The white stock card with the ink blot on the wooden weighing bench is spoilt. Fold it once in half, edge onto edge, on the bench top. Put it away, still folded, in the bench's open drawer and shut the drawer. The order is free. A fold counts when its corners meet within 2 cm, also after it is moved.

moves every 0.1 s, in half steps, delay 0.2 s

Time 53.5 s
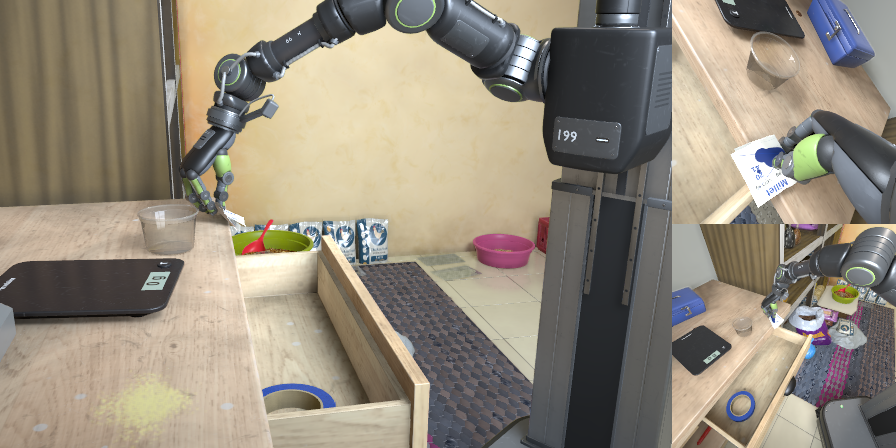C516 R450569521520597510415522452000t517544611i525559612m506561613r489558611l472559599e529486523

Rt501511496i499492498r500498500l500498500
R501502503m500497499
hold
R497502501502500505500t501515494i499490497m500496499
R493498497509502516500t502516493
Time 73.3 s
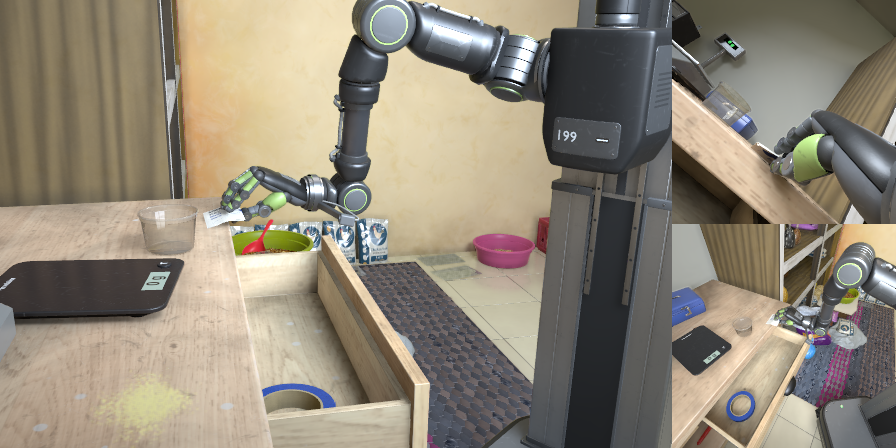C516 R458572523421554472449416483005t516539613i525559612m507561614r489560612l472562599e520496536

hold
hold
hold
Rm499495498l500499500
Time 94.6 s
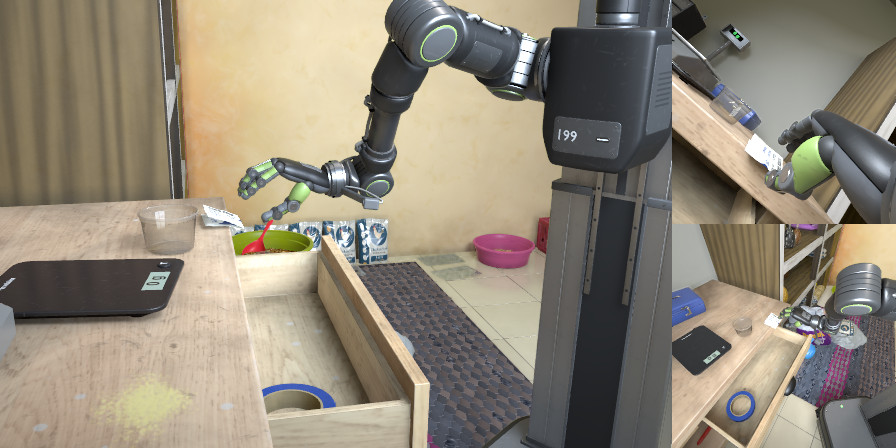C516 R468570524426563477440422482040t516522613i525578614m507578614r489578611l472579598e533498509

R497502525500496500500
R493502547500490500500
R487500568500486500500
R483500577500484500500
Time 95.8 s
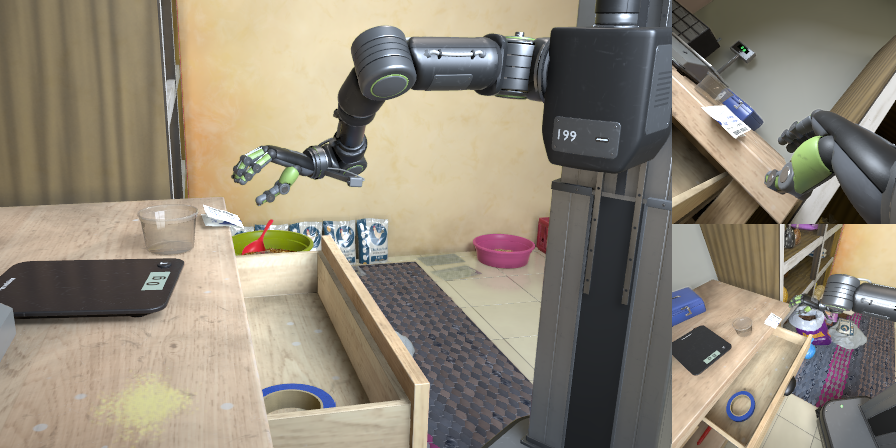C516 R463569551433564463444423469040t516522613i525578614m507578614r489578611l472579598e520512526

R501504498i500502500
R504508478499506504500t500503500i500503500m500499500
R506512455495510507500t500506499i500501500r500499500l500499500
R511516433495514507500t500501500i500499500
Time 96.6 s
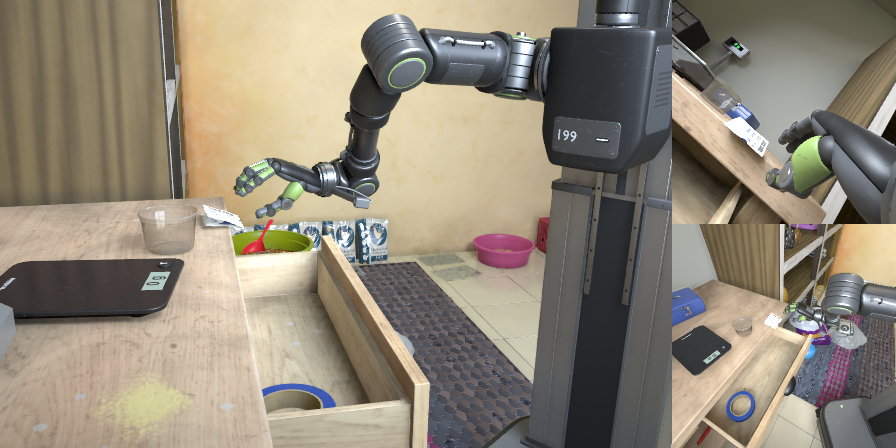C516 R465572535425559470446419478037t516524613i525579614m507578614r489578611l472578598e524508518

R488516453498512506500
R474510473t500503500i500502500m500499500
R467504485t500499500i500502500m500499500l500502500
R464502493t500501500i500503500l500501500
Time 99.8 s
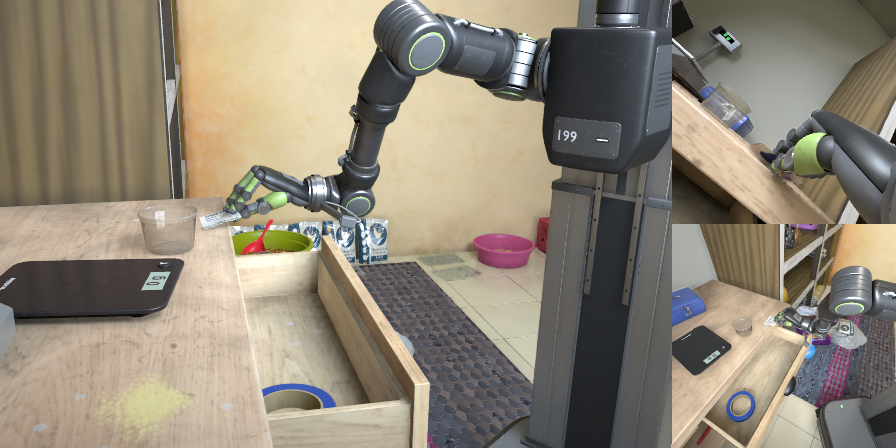C516 R459571520419554478448416486000t516539614i525553610m506554616r489551611l472554598e529502512

Ri499496499m499493497
hold
hold
hold
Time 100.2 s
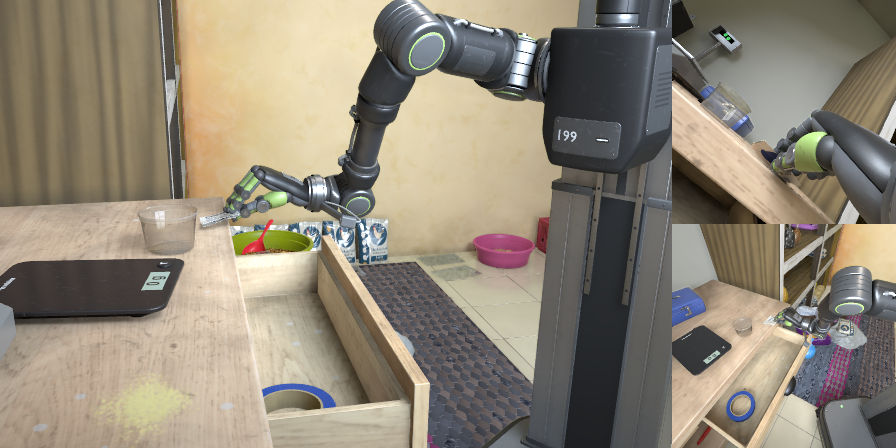C516 R459571520419554478448416486000t516540614i525555611m507554616r489551611l472553598e529502512

R499490502500496494500
R497478503503490486500
R497470501506482483500
R500470500510476480500
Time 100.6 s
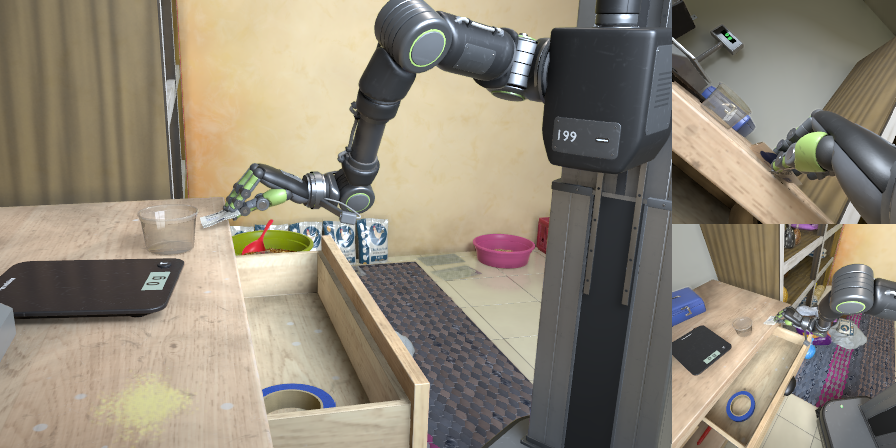C516 R458570520420556477446417485000t516540614i525554610m507554616r489551611l472553598e529500512

R498478499512474479500
R498484499514474482500
R498488499513474483500
R497488497513472483500
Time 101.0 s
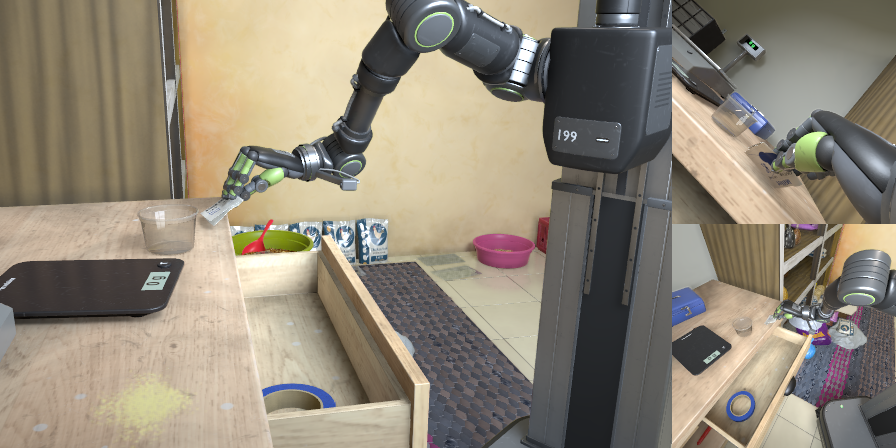C516 R459564519435570469438428468000t516540614i525554610m507554616r489551611l472553598e533493512

R498490495514470482500t502517495
R500490496513474483500
R498494499508484490500
hold
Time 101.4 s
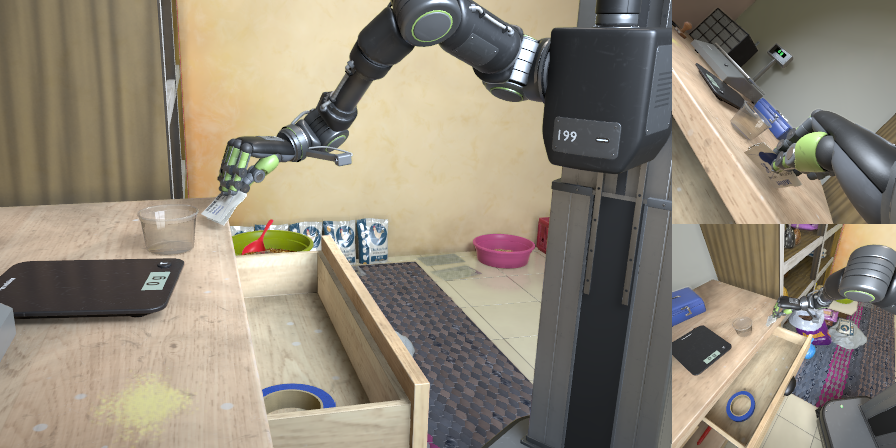C516 R459562518452580465439440448000t515541614i525554610m507554616r489551611l472553598e533490512

hold
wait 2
R500494500505488493500
R500488496512476485500
R500484496515472482500
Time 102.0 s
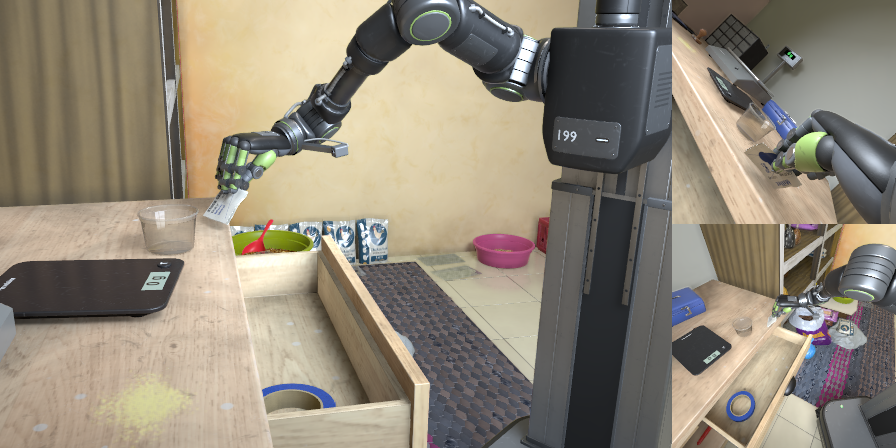C516 R459561518455582465439443444000t515540614i525554610m507554616r489551611l472553598e533490513

R501484496515472484500
R507486494515474484500
R510490491517474485500
R518494488520474488500
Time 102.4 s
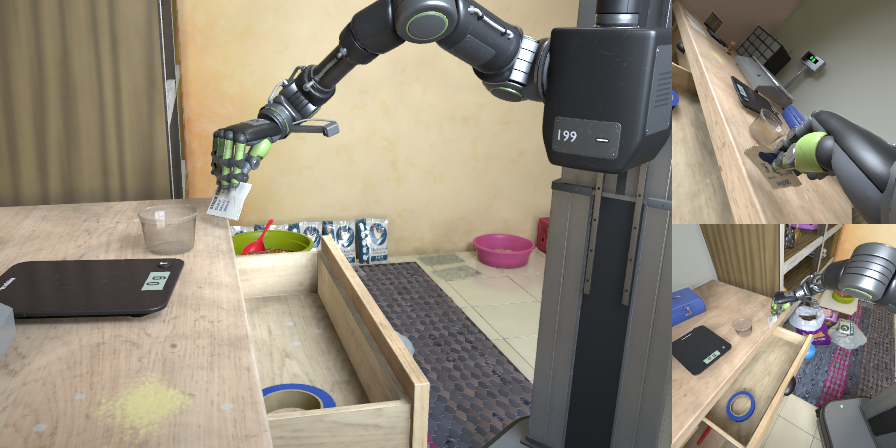C516 R459558516472590467446456428000t515541614i525554610m507554616r489551611l472553598e533490514

R527502487523474492500e522512466
R534508485524476492500
R534512485524476492500
R535514488524474492500
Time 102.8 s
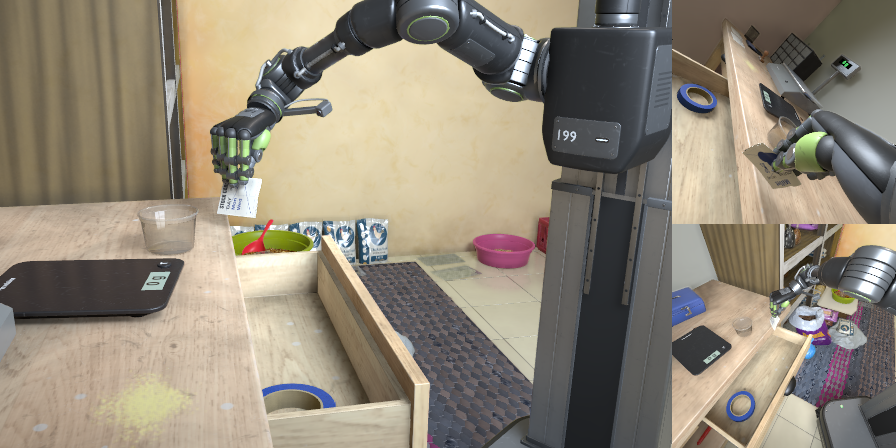C516 R463556513486596476458473414000t515541614i525554610m507554616r489551611l472553598e534490511

R533516487524474492500
R531518486524476492500
R530520488524476492500
R526526489524476492500
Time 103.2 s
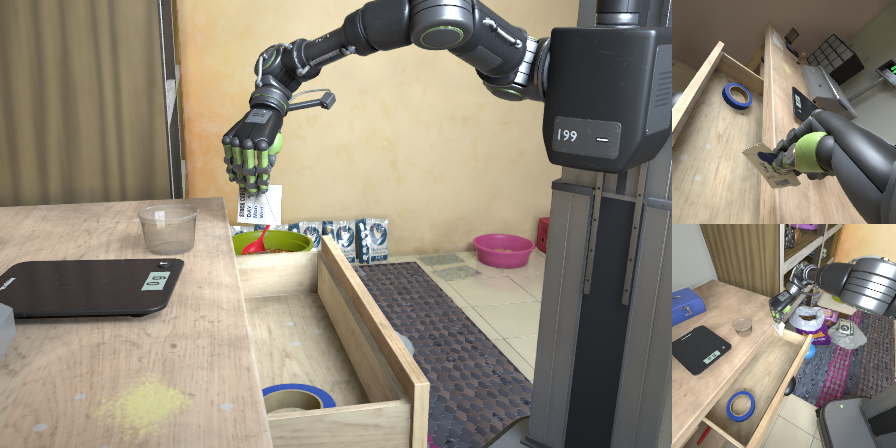C516 R471559510494600493474492404000t515541614i525554610m507554616r489551611l472553598e538492506

R523530490524476492500
R523542492528482494500
R520552493531488497500
R514564492532490500500
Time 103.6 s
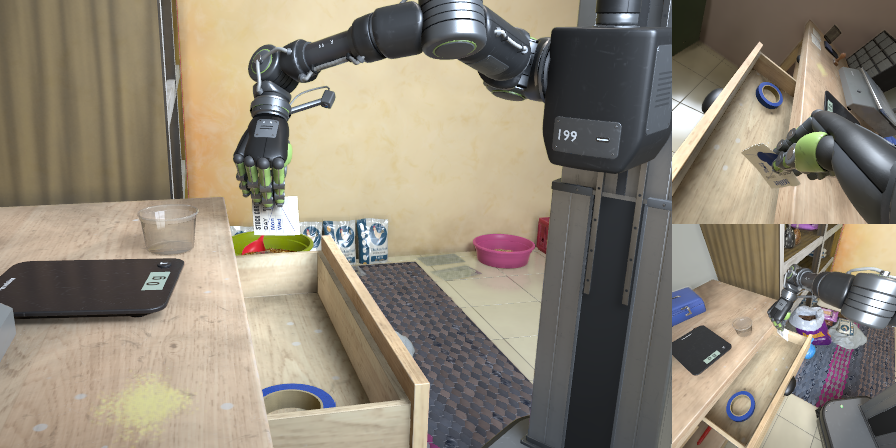C516 R477564507500599511491511401000t515541614i525554610m507554616r489551611l472553598e542496501

R506570496534490500500
R502576501534492500500e515544482
R500576500534492500500e508534490
R500574500533492502500e504524495
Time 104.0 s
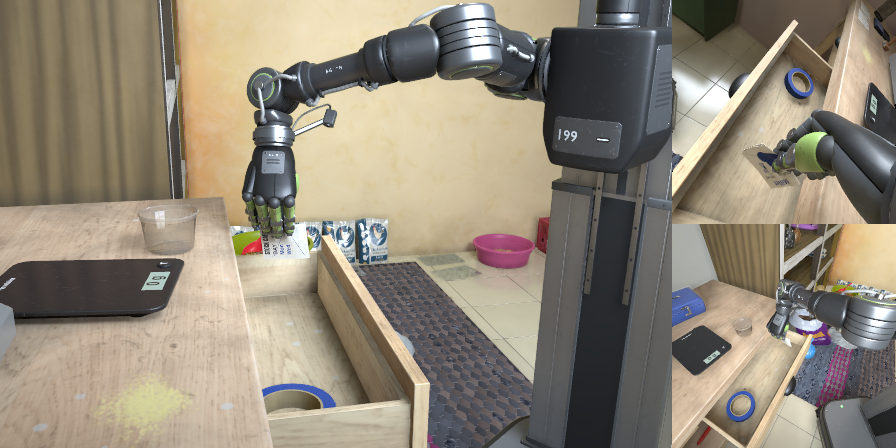C516 R480577506499594535500535406000t515541614i525554610m507554616r489551611l472553598e546504496

R503572499533492502500e499526497
R503562499527492502500e499532497
R501552496519494501500e496532500
R502546494513498501500e494524504
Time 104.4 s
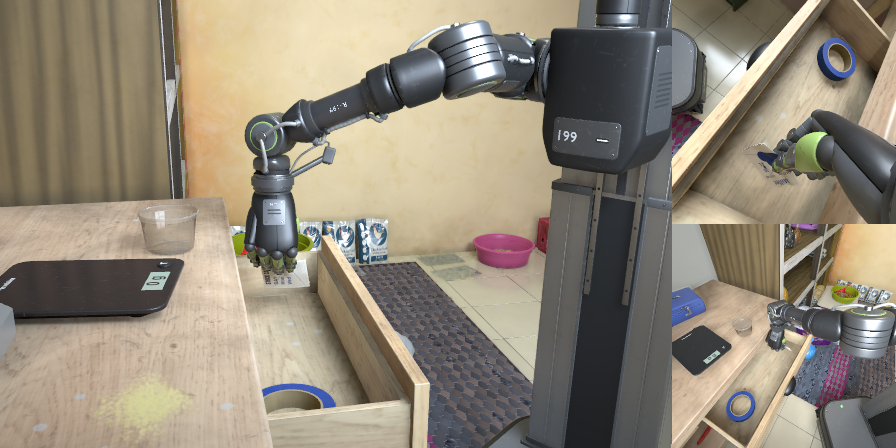C516 R480592506496582557505557418000t515541614i525554611m507554616r489551611l472553598e546510495

R503544493510500502500e492524503
R503542493507500503500e495530502
R503538493506500502500
R503524497
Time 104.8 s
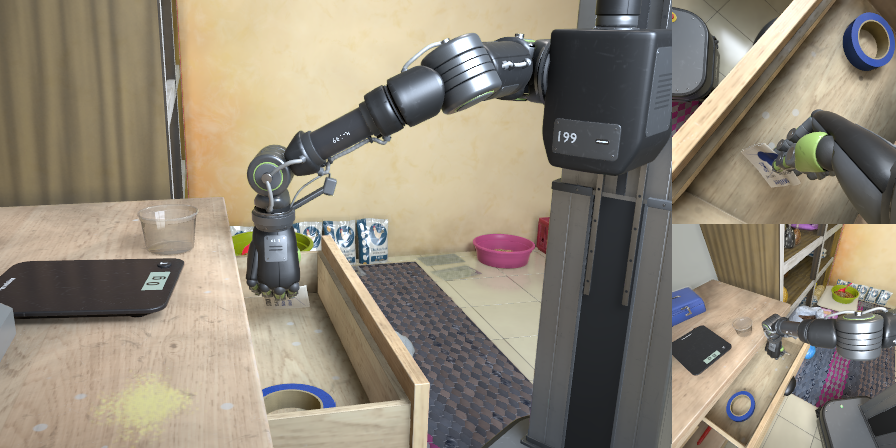C516 R480602505495574567506567426000t515541614i525554611m507554616r489551611l472553598e544514496

hold
R501500503500500500500
hold
hold
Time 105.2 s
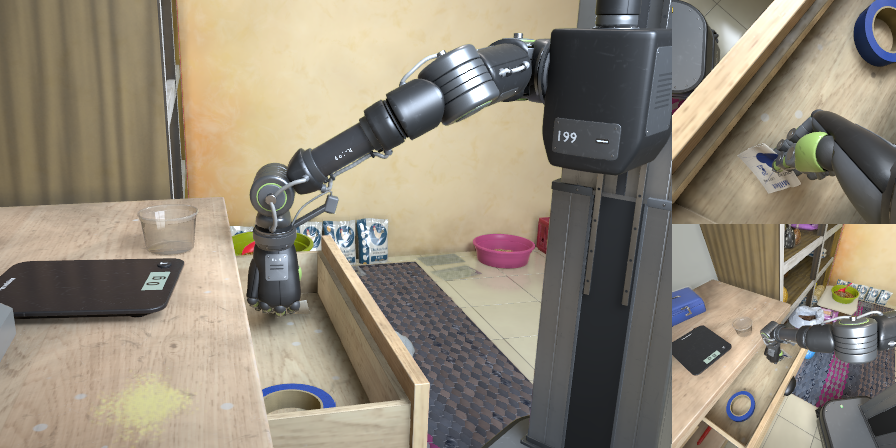C516 R480607503494572569506569428000t515541614i525554611m507554616r489551611l472553598e544518496

hold
hold
R502500505
hold
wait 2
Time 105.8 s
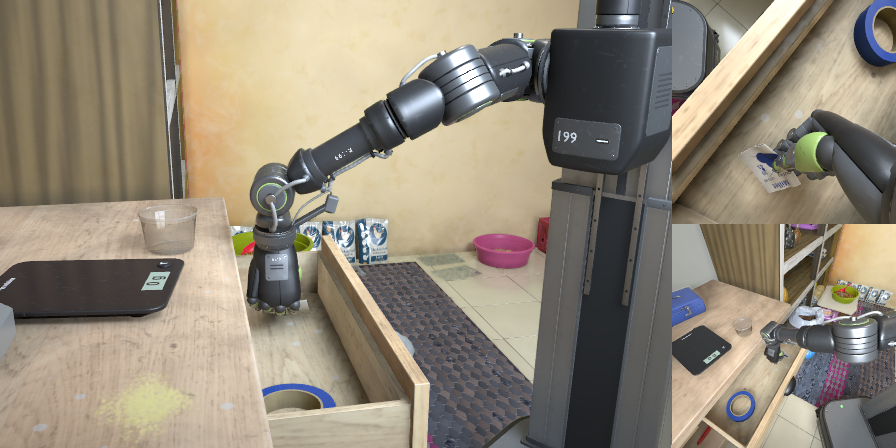C516 R480607503494572569506569428000t515541614i525554611m507554616r489551611l472553598e544518496

Rt503514496i499497499m500494497r500501500l500501500
Rt502507498i500502501m500502500r500505501l500505501
Rt501499500i500507502m500506499r500509501l500508501
Rt501495500i500508502m499504497r500510501
Rt501495499i500508502m499507498l500507501
Rt501495499r500506500l500506501
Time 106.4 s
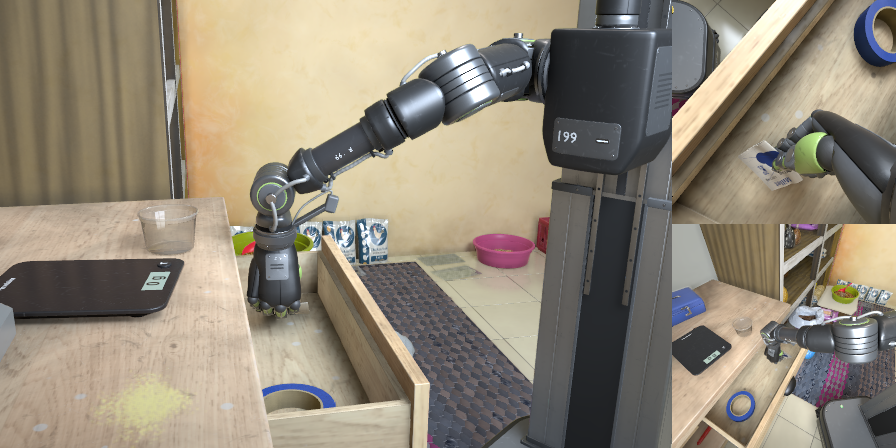C516 R480607503494572569506569428000t516541614i525558612m507558616r489556611l472557599e544518496

Ri500502500m500504500l500506501
Rt500499500l500504500
Rt499496500i500503500m500504500r500505500l500506500
Rt499496501
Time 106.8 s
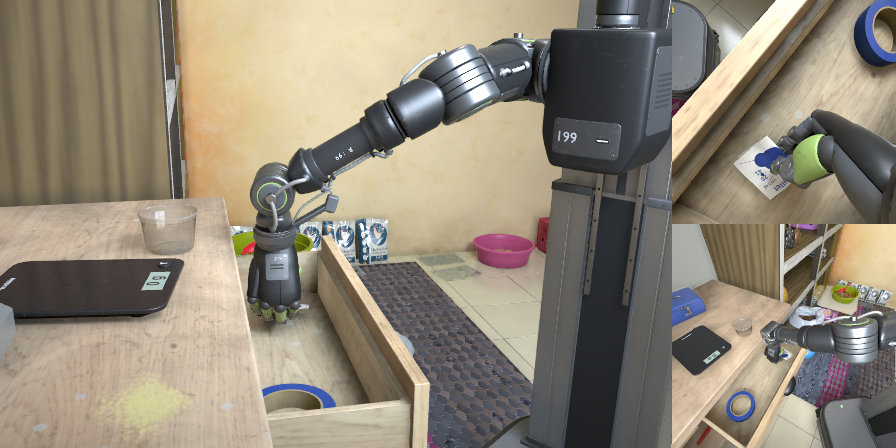C516 R480607503494572569506569428010t517537613i524563613m506563614r489563612l472563599e544518496

hold
Rl500502500
Rt500498500i501506501m500502500r500502500l500503500
hold
hold
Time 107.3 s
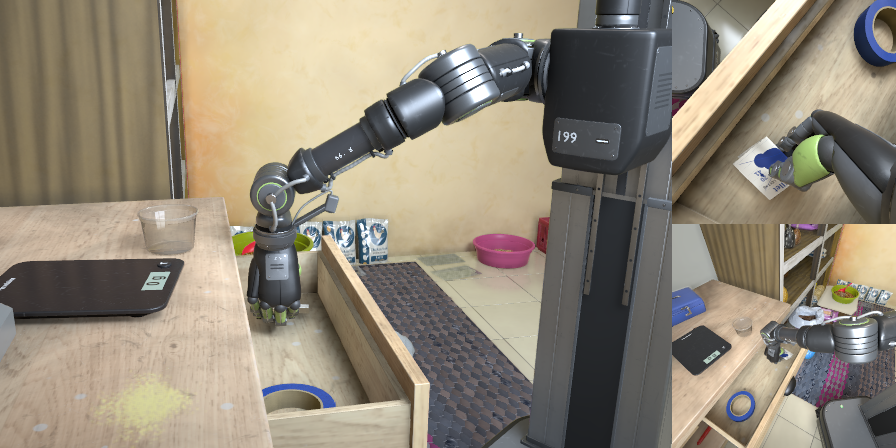C516 R480607503494572569506569428016t516533614i524563613m506567614r489568612l472568599e544518496

hold
R503494497i500501500
R503482486
R504472478
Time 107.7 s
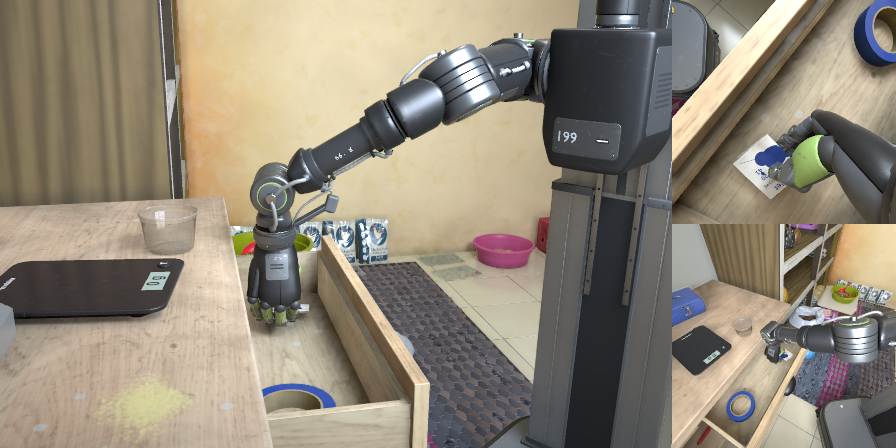C516 R480607503494572569506569428021t516532613i525569614m506569614r489569612l472571599e544518496

R505466476
R503464482
R503464493e497474503
R502472501e493470506
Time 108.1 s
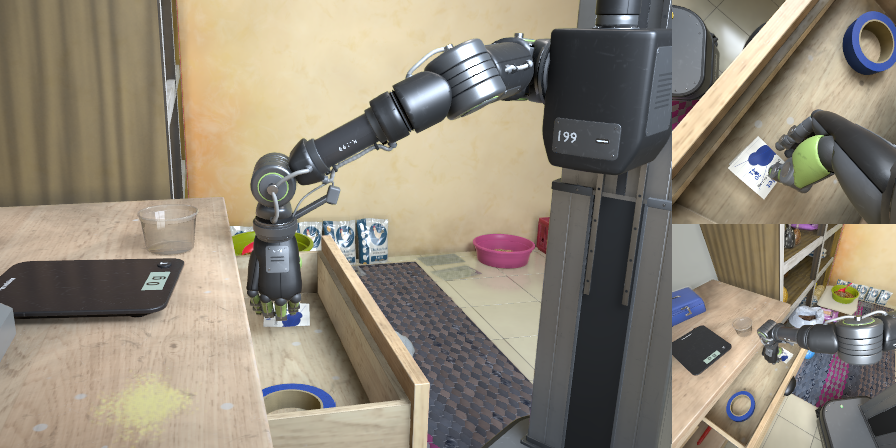C516 R481602499494572569506569428020t516532613i525567613m506569614r489569612l472571599e546515494

R501486503e492492503
R501498503
hold
hold
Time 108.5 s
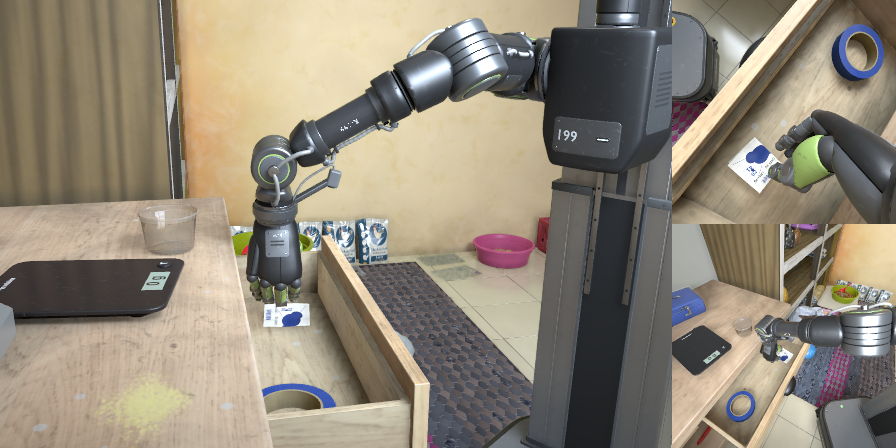C516 R481596497494572569506569428020t516532613i525567613m506569614r489569612l472571599e546509495

R504492506491498501500
R507480509482496502500e499458508
R508468512473494503500e495436518
R510462512467494502500e494428528
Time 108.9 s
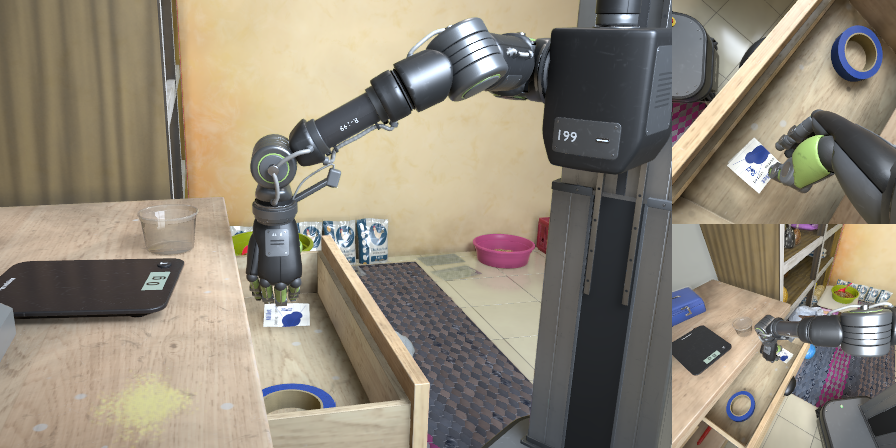C516 R481596497494573569506569428020t516532613i525567613m506569614r489569612l472571599e546508495

R515462512464494503500e494430532
R515462512464494503500e495438535
R514464514464494503500e495448535
R518466515464494503500e495452541
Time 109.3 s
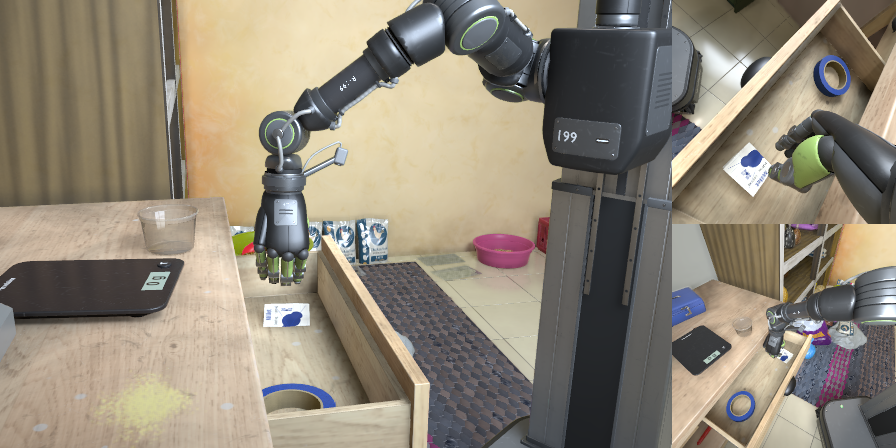C516 R483588498489587549508550414020t516532613i525567613m506569614r489569612l472571599e545491501

R532472517465492502500e498452544
R548478521465492502500e504458540
R568488524464494503500e506460541
R582498527464494503500e503464548
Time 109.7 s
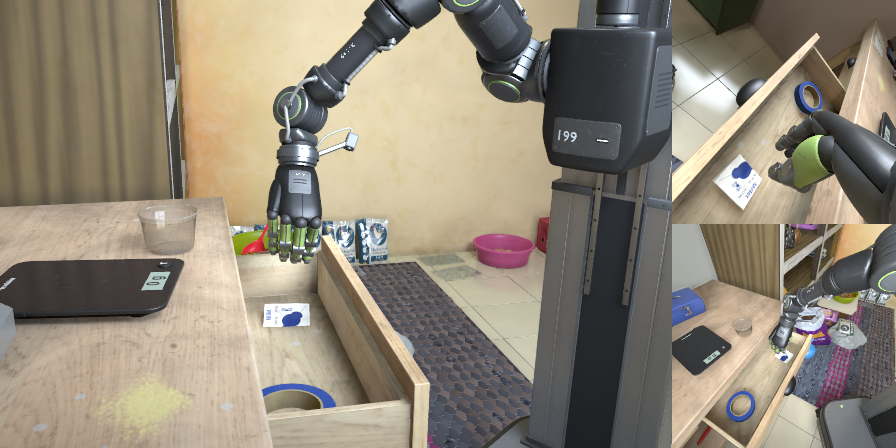C516 R487581500485595527511529405020t516532613i525567613m506569614r489569612l472571599e544478512

R587502529464492503500
R585504530464492503500
R584506528465492502500
R580512526466492504500
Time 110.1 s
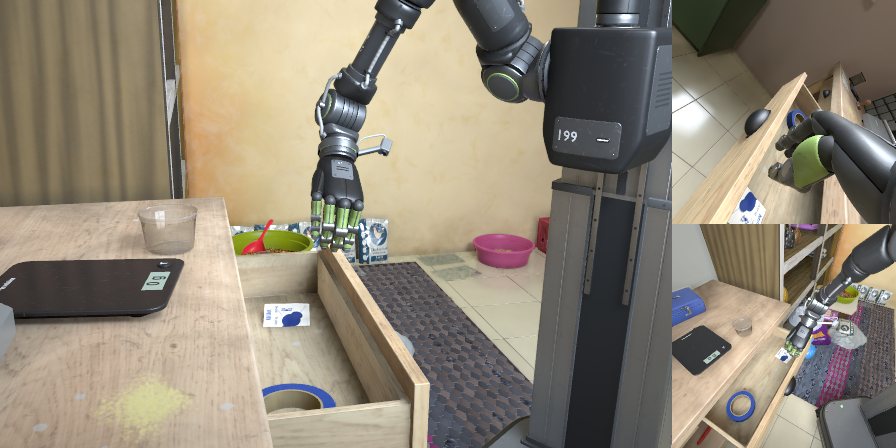C516 R504579504481598497516500401020t516532613i525567613m506569614r489569612l472571599e544469525

R559538519475496510500
R535570514487500517500
R512596507496504522500
R497604503501506524500
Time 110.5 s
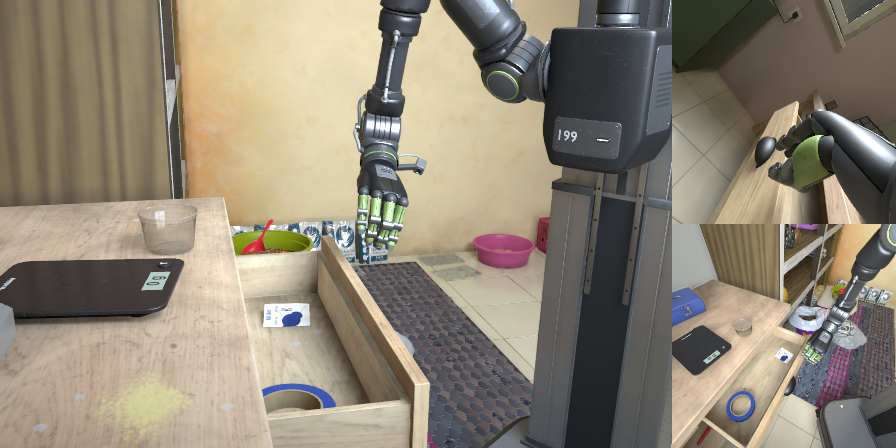C516 R520582508477594473520478405020t516532613i525567613m506569614r489569612l472571599e536471537

R483588500503506525500
R475564499504506523500
R464538495502506522500
R454520491502506522500
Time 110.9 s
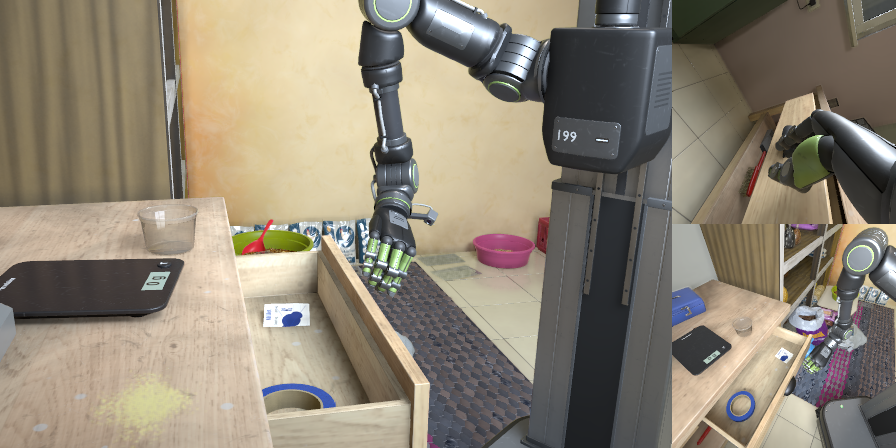C516 R520602508461588474520480404020t516532613i525567613m506569614r489569612l472571599e521490541

R442512488503508527500
R432510489503510531500
R428508487502510533500l497500500e495520492
R428508487504510534500
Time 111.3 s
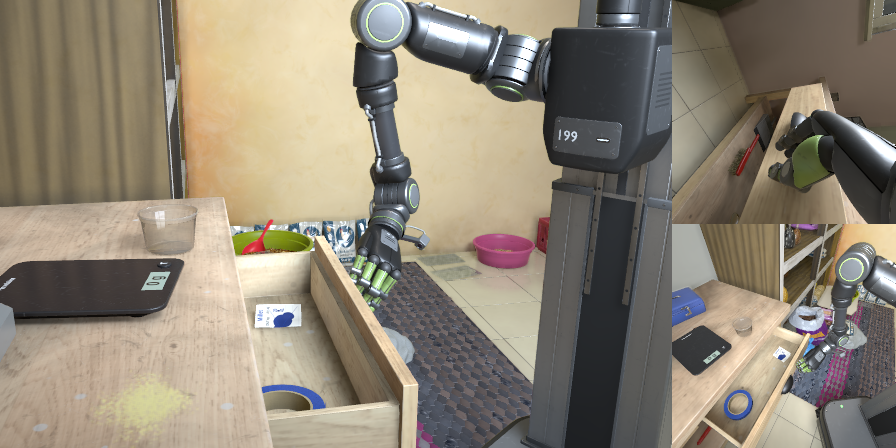C516 R512607506447582477519485403020t516532613i525567613m506569614r489569612l474571599e519497541

R428508487503510536500
R428508485503510536500
R428508485503510536500l499502500
R428508487503512536500l500503500
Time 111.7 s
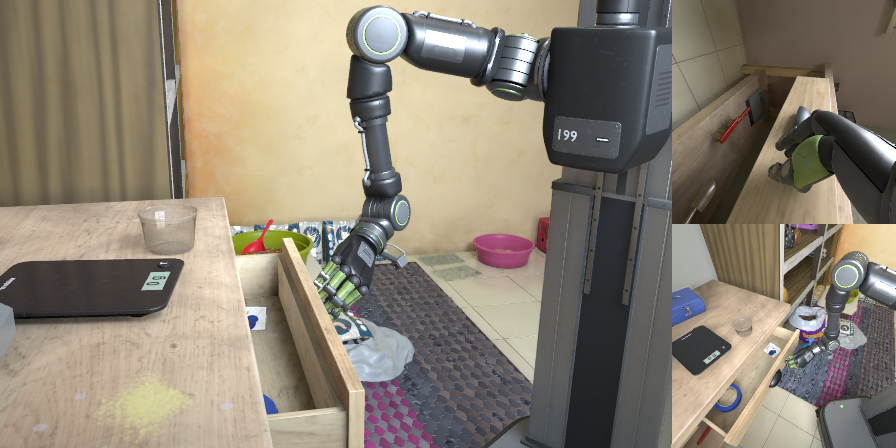C516 R494608503425564485514493401020t516532613i525567613m506569614r489569612l473569599e517502540

R430510488502512533500r500501500
R430510488502510533500
R430508486504508529500
R430506486503506525500
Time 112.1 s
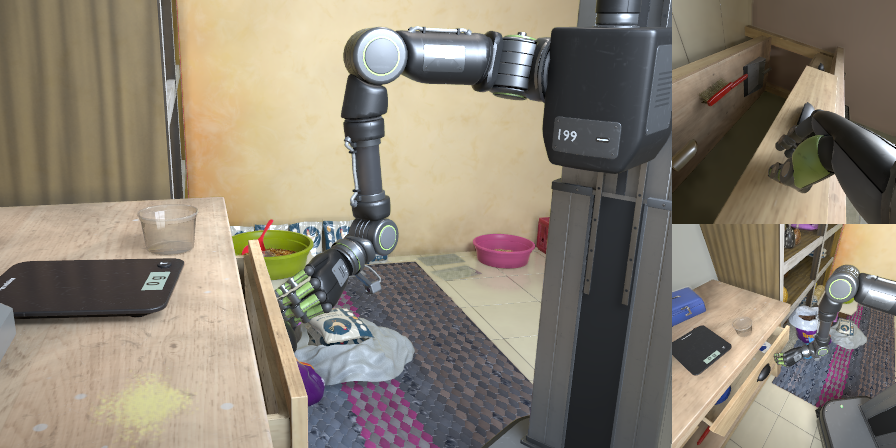C516 R479609500410543493507498400020t516532613i525567613m506569614r489569611l472570599e517511536

R432504489501504513500
R435502490r499501500e502522494
R445502492
R457502494
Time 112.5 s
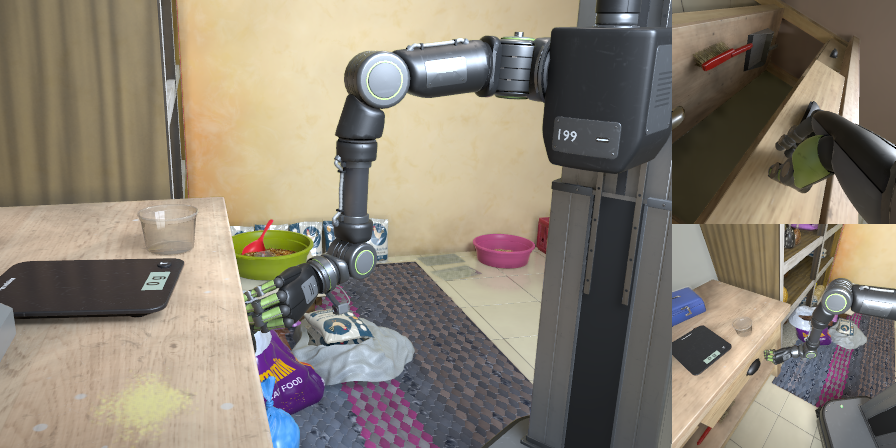C516 R463610497404526498502501400020t516532613i525567613m506569614r489569611l472571599e518519533

R474502496500500500500
R482500497
R485500499r501500500
R487500501
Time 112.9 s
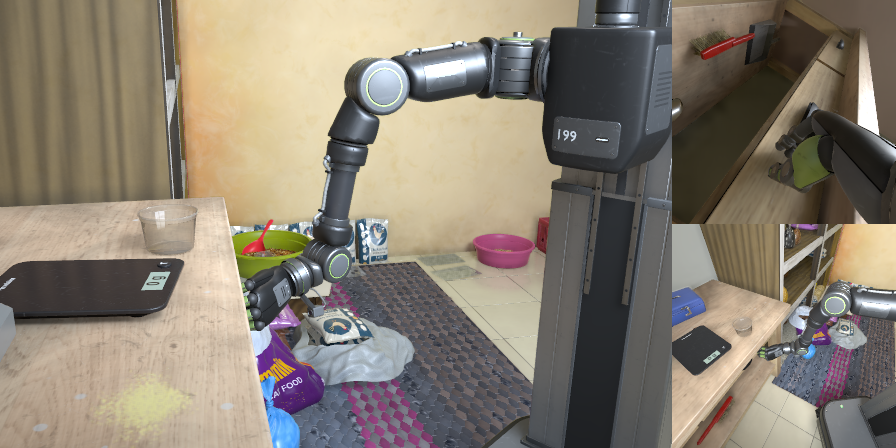C516 R454610495403526499502501400020t516532613i525567613m506569614r488570611l472571599e518522533

R486500503
hold
hold
R512502509t500497500i500504500m500503500r499506501l500502500
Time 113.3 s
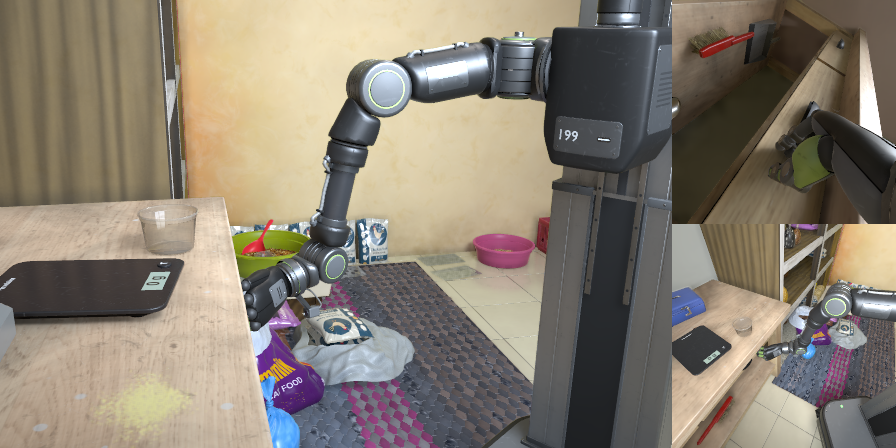C516 R453610494403526498503501400020t516532613i525567613m506569614r489568610l472571599e518522533

R534502513t500498500m500502500
R544502513t500494500i500508500m500506500r499508501l500505499
R539498511t500498500i500504500m500501500r500501500l500501500
R531500510t500494500i500509500m500506500r500504500l500506499
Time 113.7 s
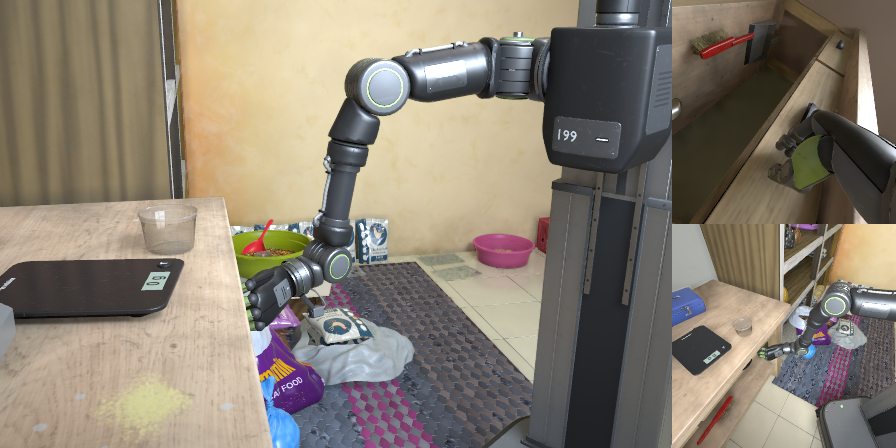C516 R455610495403526498502501400023t516530613i525568613m506570614r489572611l472572599e518521533

R526502510t500499500i500504500m500501500r500499500l500502500
R525502507t500494500i500510500m500506500r500505500l500507499
R525502507t500499500i500504500m500501500r500500499l500501500
R525502507t500494500i501510500m500506500r500506500l499505499
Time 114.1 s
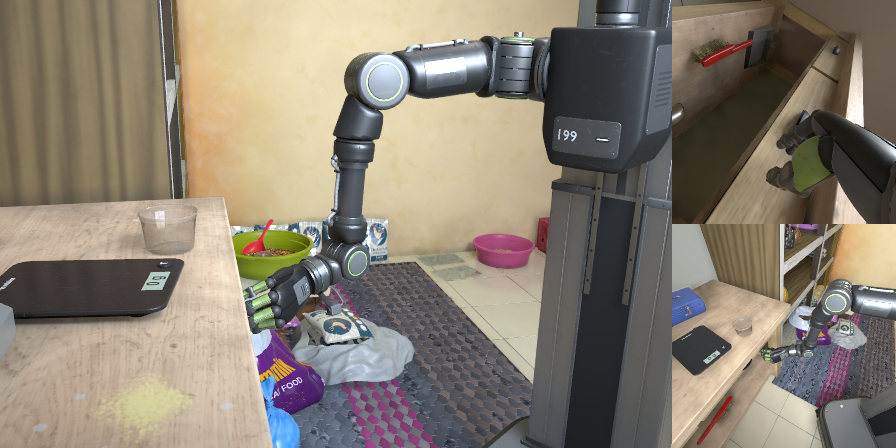C516 R462610496403526498502501400030t516526613i524570614m506574614r488575612l472575599e517519533

R525502507t500499500i501504500m500501500r500501500l499500500
R523500507t500494500i501509500m500506500r500506500l499505499
R523500507t500499500i500503500m501500500r500501500l500501500
R523502507t501494500i500508499m500506500r500506500l500506498
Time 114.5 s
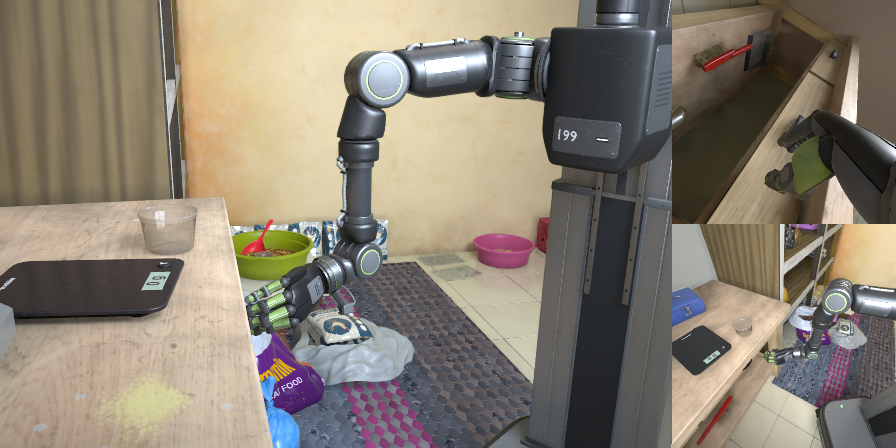C516 R468610498403526499502501400040t516522613i525576614m506579614r488579611l472579598e517519533

R519502505t501490500i500511499m500510500r500509500l500507498
Rt500487500i500513498m500513500r500510500l499511496
Rt500490500r500508500
Rr500505500
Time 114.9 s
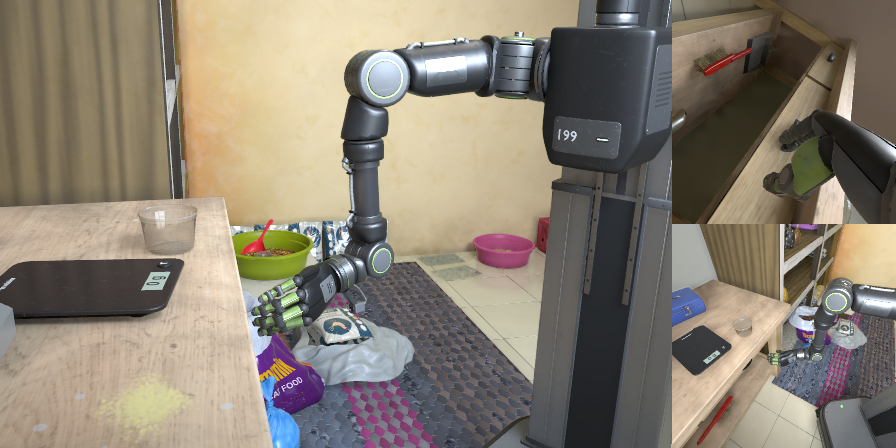C516 R472610498403526499502501400047t516518613i525580614m507582614r488583612l472581598e517518533

hold
hold
Rl500502499
hold
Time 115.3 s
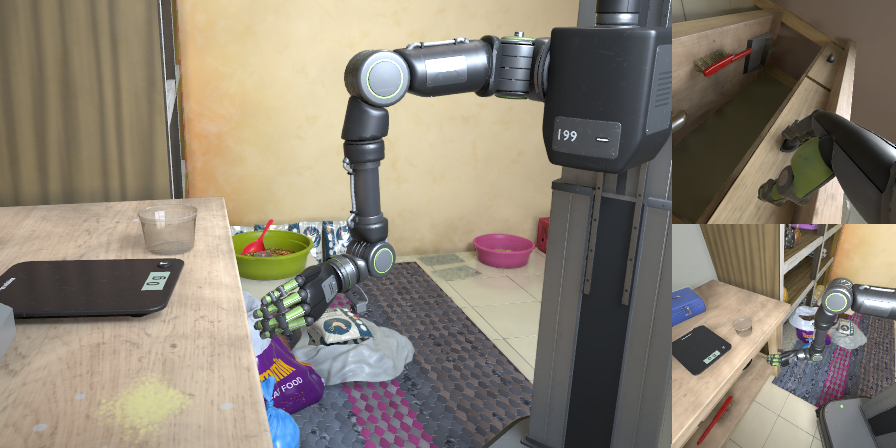C516 R473610498403526499502501400069t516507613i525591612m507594614r488593612l471590595e518518533

hold
hold
hold
hold
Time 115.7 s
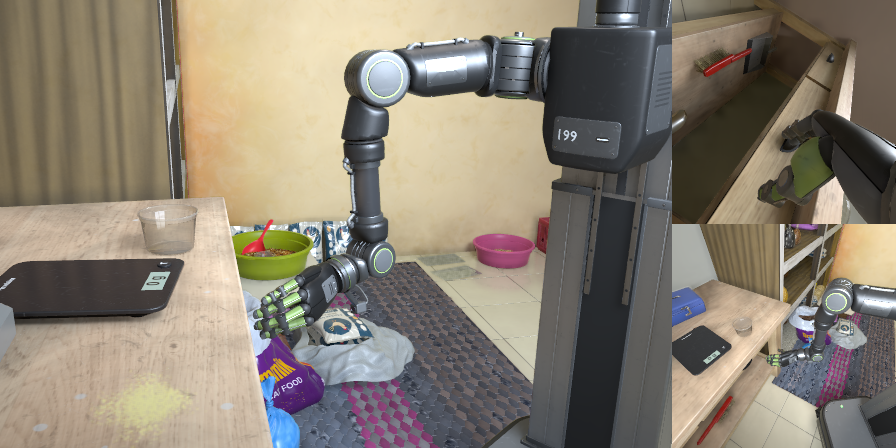C516 R473610498403526499502501400070t516507613i525591612m507594614r488594612l472590595e518518533

hold
hold
hold
hold
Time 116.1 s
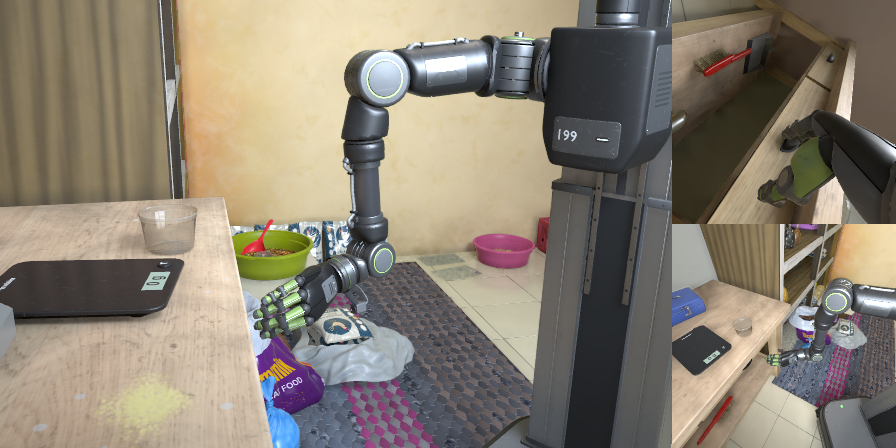C516 R473610498403526499502501400070t516507613i525591612m507594614r488594612l472590595e517518533

done
